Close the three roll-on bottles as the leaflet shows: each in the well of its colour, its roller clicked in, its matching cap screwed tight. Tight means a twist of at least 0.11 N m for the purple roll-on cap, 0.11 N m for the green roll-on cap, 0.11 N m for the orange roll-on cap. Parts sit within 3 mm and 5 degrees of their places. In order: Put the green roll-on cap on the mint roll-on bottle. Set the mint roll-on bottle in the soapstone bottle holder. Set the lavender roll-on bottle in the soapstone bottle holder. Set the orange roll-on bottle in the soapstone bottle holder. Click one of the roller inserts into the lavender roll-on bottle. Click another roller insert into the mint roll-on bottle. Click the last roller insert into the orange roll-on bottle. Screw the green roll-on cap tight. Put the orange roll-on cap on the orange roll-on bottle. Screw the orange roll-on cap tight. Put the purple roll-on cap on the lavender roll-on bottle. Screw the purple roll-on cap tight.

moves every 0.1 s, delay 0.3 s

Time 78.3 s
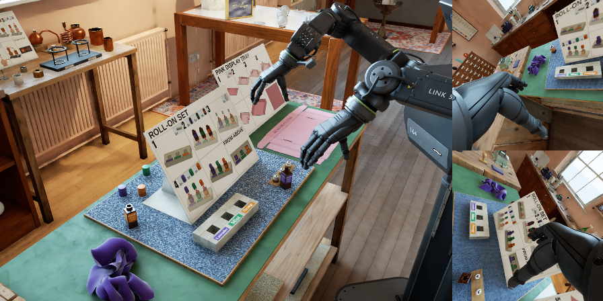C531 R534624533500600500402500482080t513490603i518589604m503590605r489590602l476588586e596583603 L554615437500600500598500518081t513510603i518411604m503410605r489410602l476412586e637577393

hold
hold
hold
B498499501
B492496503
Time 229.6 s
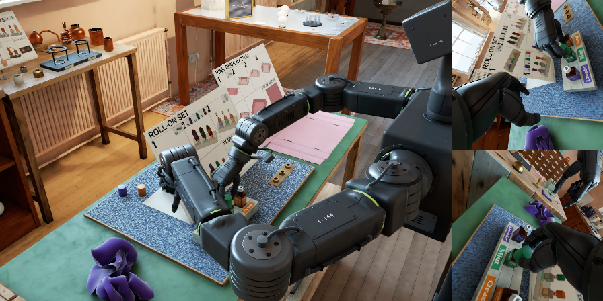C531 R502675476500600500423500436018t511524604i520555605m505554605r492533550l482533546e580619533 L470655448478598499505500400027t512488604i512433605m505463562r492466555l482467550e515615361

R501499500500516500500r499501499l500501499
R501499500500517500500
R501499500500516500500
R501499500500516500500t508521493r500501499
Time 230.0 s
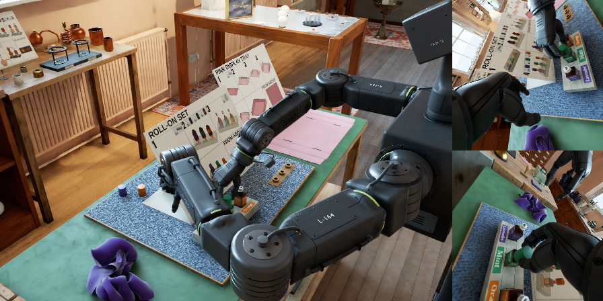C531 R502675476500600500412500452018t510524604i520554604m505555605r492534548l482534544e580615533 L470655448478598499505500400027t512488604i512433605m505463562r492466555l482467550e515615361

R501499500500516500500
R501499500500517500500t511521493
R501499500500517500500
R502499500500516500500e495497493
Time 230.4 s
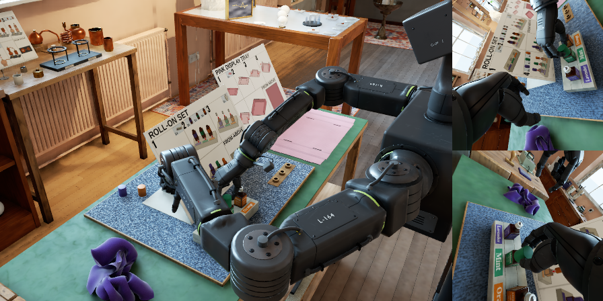C531 R502675476500600500404500471017t508525604i520554604m505555605r491535547l482535543e579613532 L470655448478598499505500400027t512488604i512433605m505463562r492466555l482467550e515615361

R502499500501512500500t513521492r500501500
R502499501501509500500
R501499501500507500500
R502499500500499500500
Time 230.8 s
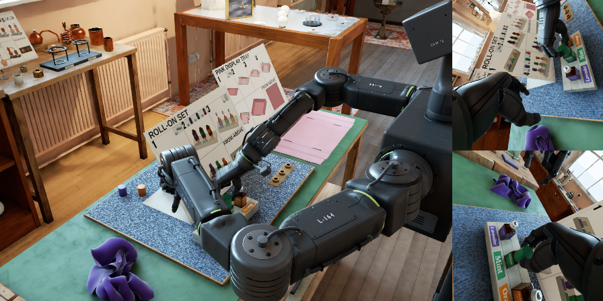C531 R502675476500600499401500490017t508525604i520553604m505555605r492536547l482535543e578613530 L470655448478598499505500400027t512488604i512433605m505463562r492466555l482467550e515615361

Rt514521492i498492498m500486494
hold
hold
hold
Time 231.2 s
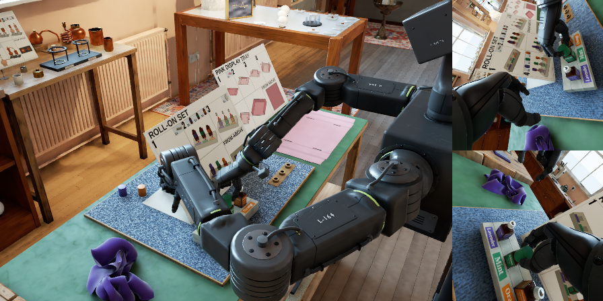C531 R502675476500600500400500497017t508525604i521553604m505555605r492536547l482535543e577613529 L470655448478598499505500400027t512488604i512433605m505463562r492466555l482467550e515615361

Rt510518494i498493498m499489495
Rt504507498i499498499m499496498
Rt500499500i500501500m500501500
Rt500499500
Rt501498500i500502500m500501500
Rt501498500i500503500m500502500
Rt501495500i500506500m500505500r500500501l500500501
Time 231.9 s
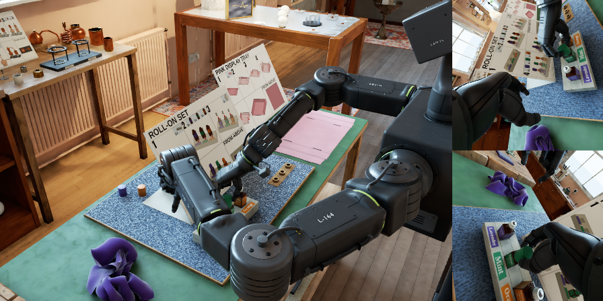C531 R502675476500600500400500494020t509523604i521554605m505557605r492536547l482535543e577613530 L470655448478598499505500400027t512488604i512433605m505463562r492466555l482467550e515615361

Rt502495500i500506500m500505500r500498503
Ri499504500r500497504l500498504
Rm500501500r500499504l500499503
Rt501500501r500500503l501498503
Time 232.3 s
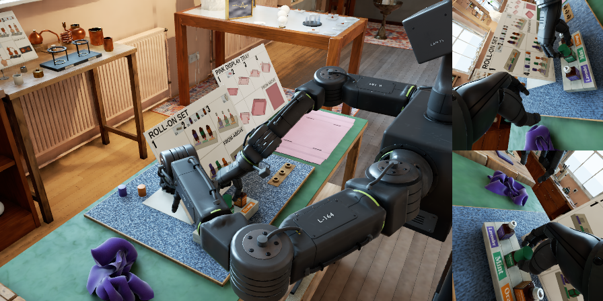C531 R502675476500600500400500495027t510519604i521559605m506560606r492536547l482535543e577613530 L470655448478598499505500400027t512488604i512433605m505463562r492466555l482467550e515615361

Rr500500502l501499503
Rr500500502l501499503
Rt501500500l500500501
Rr500500502l500500501
Rl500500501
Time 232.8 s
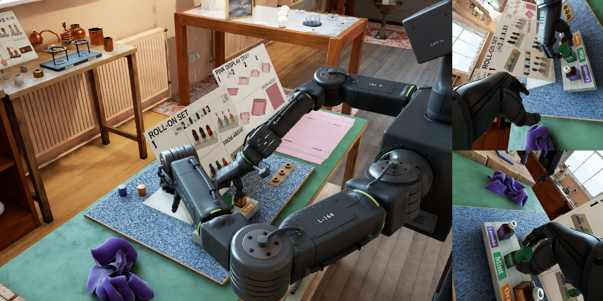C531 R502675476500600500400500495032t512517605i520561605m506562606r492534553l482533548e577613530 L470655448478598499505500400027t512488604i512433605m505463562r492466555l482467550e515615361

hold
Rr500500501 Lt500502501i501497501m500500503
Lt500508501i503490501m499497517
Lt500516500i504483500m499482534
Lt500519499i505483499m500461539
Lt500516498i505487498m501451526
Lm501467510
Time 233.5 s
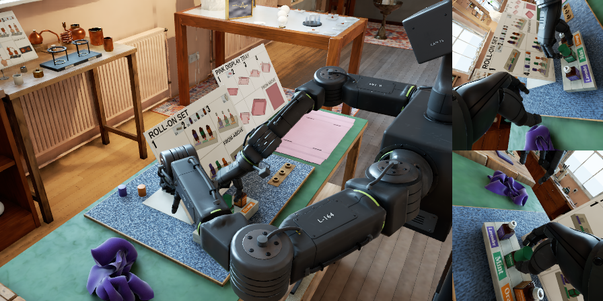C531 R502675476500600500400500495032t513517605i520561605m506562606r492534555l482533550e577613530 L470655448478598499505500400035t512492605i514427606m504463572r492466555l482467550e515615361

Lm501480500
hold
Rt500498500i500503501m500502500 Lm500495500
R501495501m500503500
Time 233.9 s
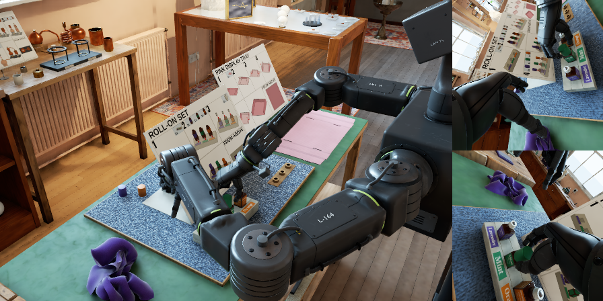C531 R502675476500600500400500495032t513517605i520561605m506562606r492534555l482533550e577613530 L470655448478598499505500400081t512510603i519413605m505417605r492466555l482467550e515615361

R501489501t500498500
R502478502i500501500
R505470503
R510468510
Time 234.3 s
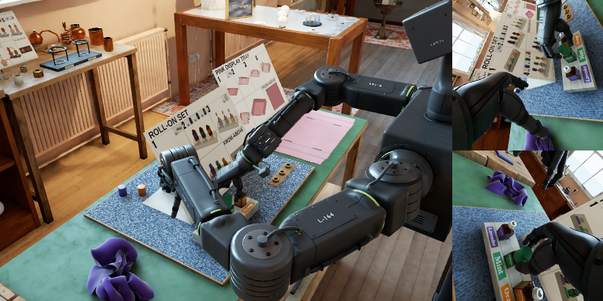C531 R502675476500600500400500495036t513515605i520564606m506564606r492534555l482533550e577612530 L470655448478598499505500400081t512511603i519413605m505410605r492466555l482467550e515615361

R517471520e516481519
R526474532e526481529
R534476542t500498500i500501500m500501500e535484536
R539477549i500502500m500502500e544486540
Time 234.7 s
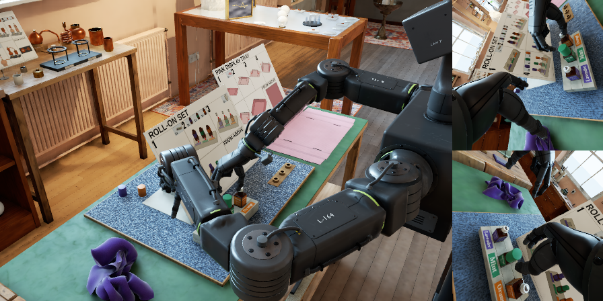C531 R503665478500600500400500495037t512515605i520564606m506565606r492534555l482533550e579608532 L470655448478598499505500400081t512511603i519413605m505410605r492466555l482467550e515615361

R540478551t500498500e548488538
R537480547e547489532
R532482540e542491525
R524487529
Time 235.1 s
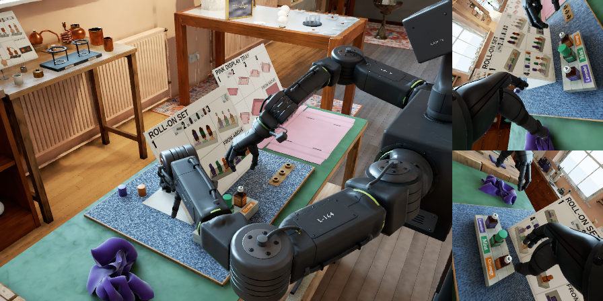C531 R514657493499600500400499495040t512513605i520565606m506566606r492534555l482533550e591602544 L470655448478598499505500400081t512511603i519413605m505410605r492466555l482467550e515615361

R517491520
R510495511
hold
hold
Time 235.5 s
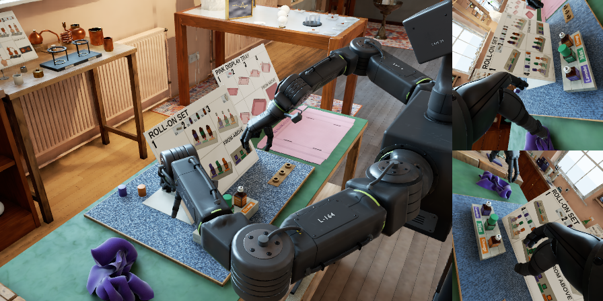C531 R524651506500600500400500495041t512512605i520566606m506567606r492534555l482533550e606598554 L470655448478598499505500400081t512511603i519413605m505410605r492466555l482467550e515615361

hold
hold
L502498500
R502498500
hold
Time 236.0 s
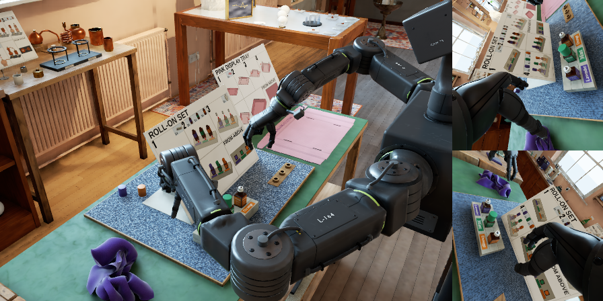C531 R526650508500600500400500495041t512512605i520566606m506567606r492534555l482533550e609598556 L470655448478598499505500400081t512511603i519413605m505410605r492466555l482467550e515615361

L501498500
hold
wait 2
B500501498
B498504492
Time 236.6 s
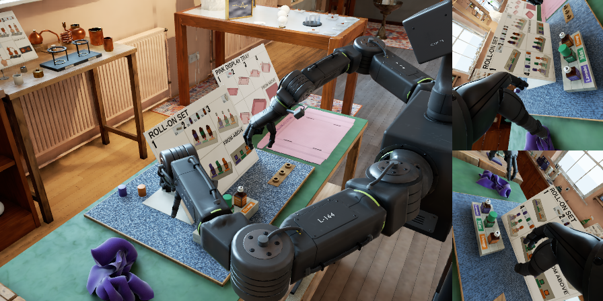C531 R526650508500600500400500495041t512513605i520566606m506567606r492534555l482533550e609598556 L470654448478598499505500400081t512511603i519413605m505410605r492466555l482467550e515615361

B496508481
B493513469
L502499499 B491518459
B490523449
B488527440
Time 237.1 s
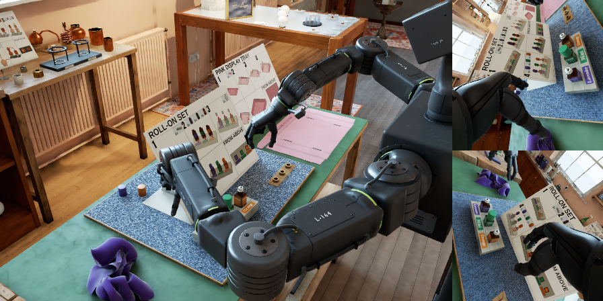C531 R527650509500600500400500497041t512513605i520566606m506567606r492534555l482533550e612598554 L470654451478598500502500400081t512511603i519413605m505410605r492466555l482467550e513615362

B487530432
B486532427
B485534423
B484535421
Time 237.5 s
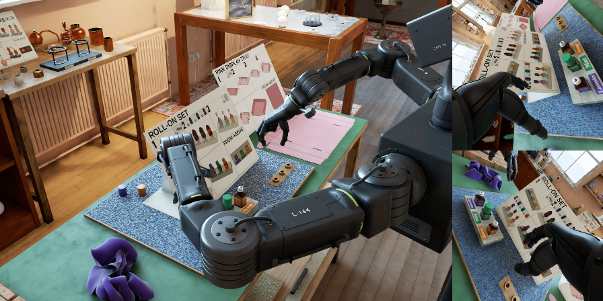C531 R537650512500600500401500512041t512513605i520566606m506567606r492534555l482533550e627598545 L471654463478598503488500401081t512511603i519413605m505410605r492466555l482467550e501615369

B485536420
B485536420
R500500500 B485534423
B486532428
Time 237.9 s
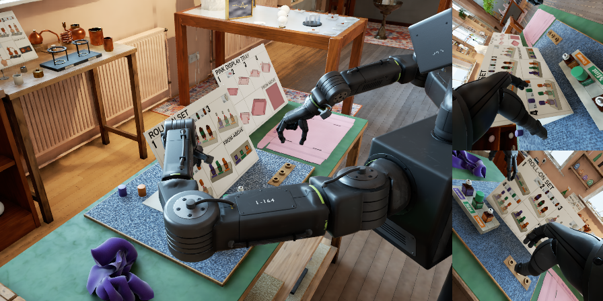C531 R552650515500600500406500534041t512513605i520566606m506567606r492534555l482533550e647598527 L477654481479598508466500406081t512511603i519413605m505410605r492466555l482467550e485615383

B488529435
B489526442
B490522450
B492517460
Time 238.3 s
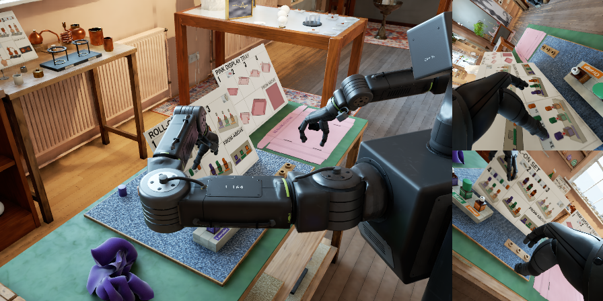C531 R567650514500600500416500554041t512512605i520566606m506567606r492534555l482533550e663598504 L487654498482598512445500416081t512511603i519413605m505410605r492466555l482467550e473615401

B494512472
B496507483
hold
hold
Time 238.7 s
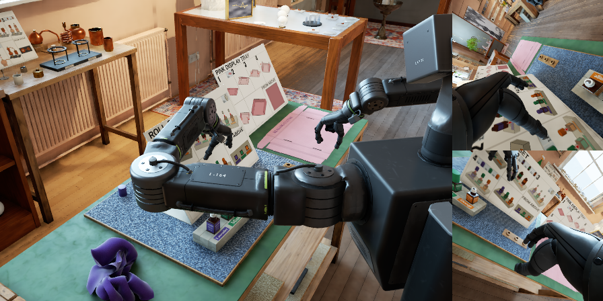C531 R577650511500600500425500566041t512513605i520566606m506567606r492534555l482533550e670598487 L495654508484598515433500425081t512511603i519413605m505410605r492466555l482467550e467615414

hold
hold
hold
L499493498t500496501i500503500m500504500
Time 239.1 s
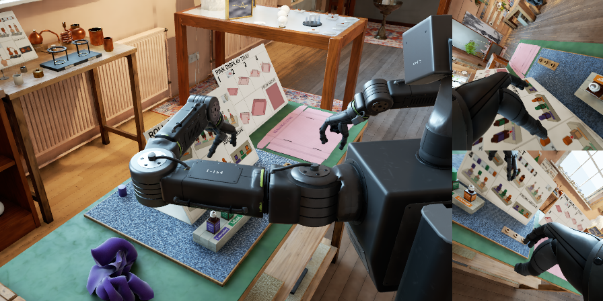C531 R580650511500600500427500568041t512512605i520566606m506567606r492534555l482533550e672598484 L498654510484598515431500427081t512511603i519413605m505410605r492466555l482467550e466615417

L496486499501500501500t500491501i500509500m500510500
L487475500503500503500t500487501i500510500m500512500
L477465501504501505500t500486500m500512500
L464455501506501507500t500488500i501508499m500512500
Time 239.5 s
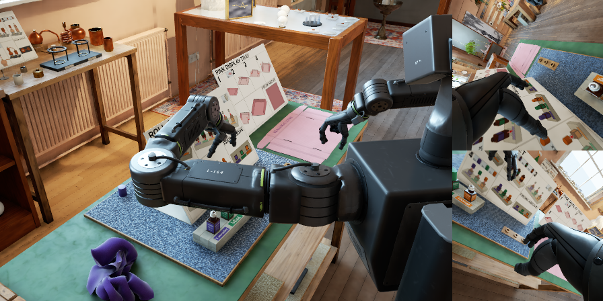C531 R579650511500600500427500568041t512513605i520566606m506567606r492534555l482533550e671598484 L497654510484598515431500427081t512510603i519414605m505411605r492466555l482467550e466615417

L455450500507501508500t500489500i501511500m500512500
L449448500508500508500i500506500m500505500
L445451499509500508500i500505500m500505500
L441457499509500507500t500496500i500501500m500502500
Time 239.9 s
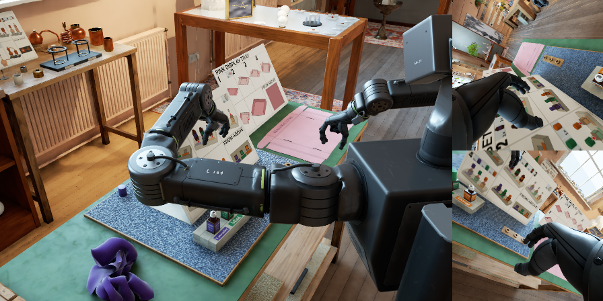C531 R579650511500600500427500568041t512513605i520566606m506567606r492534555l482533550e671598484 L490643511480596520431500428057t512495604i520425605m505425605r492466555l482467550e466613415

L436465497509499506500t501490499i500505500m500505499r500500499l500500499
L432478495508498505500t500498500i500502500m500502500r500500501l501500500
L430492493508497503500t500502500i500501500m501500500
L431511491507496500500i500499500m500499501r500500501l500500501
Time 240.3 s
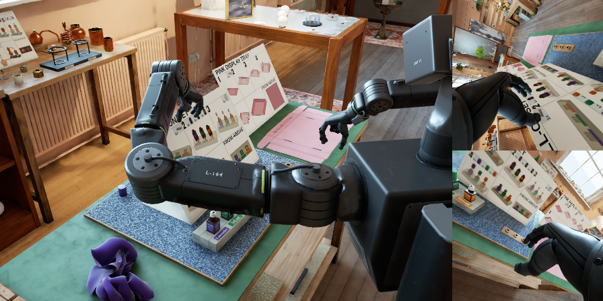C531 R579650511500600500427500568041t512513605i520566606m506567606r492534555l482533550e671598484 L470626511472591529430501428042t512487604i520433605m505433605r492466555l482467550e465610413

L434526489506495497500m500499500
L439540488504495496500e501507501
L446550488503496495500e500509507
L457559490501497496500e502511512
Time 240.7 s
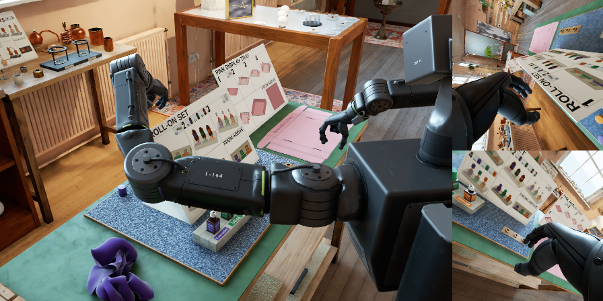C531 R579650511500600500427500568041t512513605i520566606m506567606r492534555l482533550e671598484 L446622509468587537432506427038t512486604i520435605m506435605r492466556l483467550e465610413

L469565493500498496500
L486567497497500499500
L503567501495502501500
L521565505493505503500
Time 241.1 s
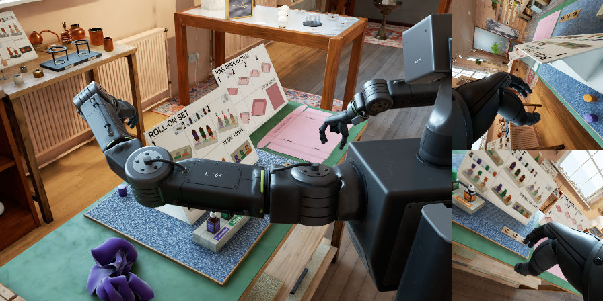C531 R579650511500600500427500568041t512512605i520566606m506567606r492534555l482533550e672598484 L426638505472588539436514425040t512487604i520435605m505434605r492466556l482467550e465613414

L533562508492506505500
L536555509493506505500
L533548508494505505500
L523536505497504503500
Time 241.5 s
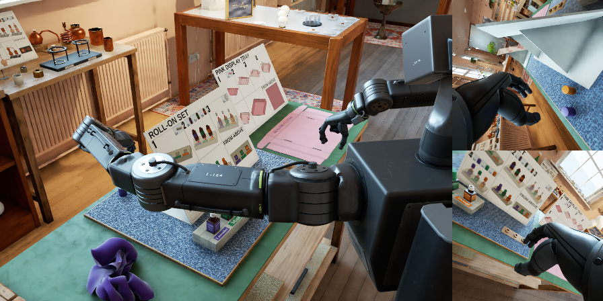C531 R579650511500600500427500568041t512513605i520566606m506567606r492534555l482533550e672598484 L424662506474590536434510425040t512487604i520435605m505434605r492466556l482467550e467620418

L513525502498502502500
L506512500
hold
hold
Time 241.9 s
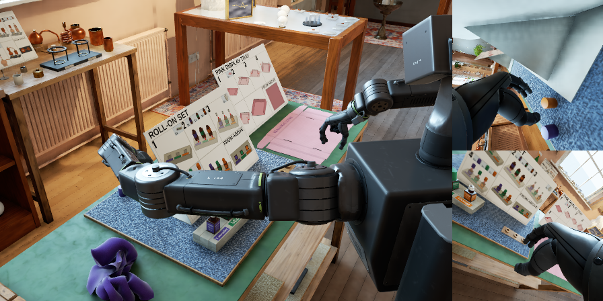C531 R579650511500600500427500568041t512513605i520566606m506567606r492534555l482533550e672598484 L435680509471591531429501429040t512487604i520435605m505434605r492466556l482467550e467625419

hold
L502500499e501498502
L502501499e500498505
L502504500
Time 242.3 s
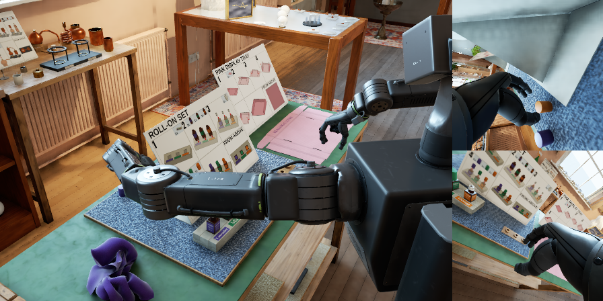C531 R579650511500600500427500568041t512513605i520566606m506567606r492534555l482533550e672598484 L436684509470591530429500430040t512487604i520435605m505434605r492466556l482467550e468626419

L500508502
L498512503
L497515505
L497515504
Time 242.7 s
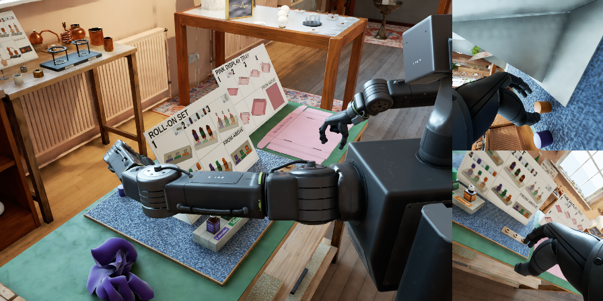C531 R579650511500600500427500568041t512513605i520566606m506567606r492534555l482533550e672598484 L436685509470591530429500430040t512487604i520435605m505434605r492466556l482467550e468626420

L497513504t500497500i500503500m500503500
L498508502t500495500i500505500m500505500
L499505501i500505500
L501503500t500495500i500505500m500505500
